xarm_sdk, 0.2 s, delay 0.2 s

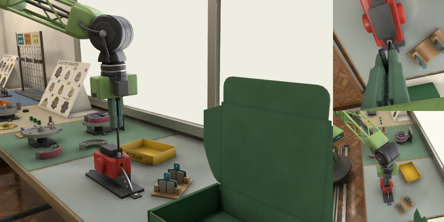R 1026 -88 161, 0 0 -100, 70 72 0, 4. Base. Camera 1286 -922 395, -15 97 -21, 99 15 -2
arm.set_servo_cartesian([1025.7, -87.9, 161.4, -180.0, -0.4, 135.9])
arm.set_gripper_position(35)
base.move(0.0, 0.0, 0.0)

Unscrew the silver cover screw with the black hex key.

arm.set_servo_cartesian([1028.7, -85.3, 161.3, -180.0, 0.0, 98.1])
arm.set_gripper_position(0)
base.move(0.0, -0.1, 0.0)
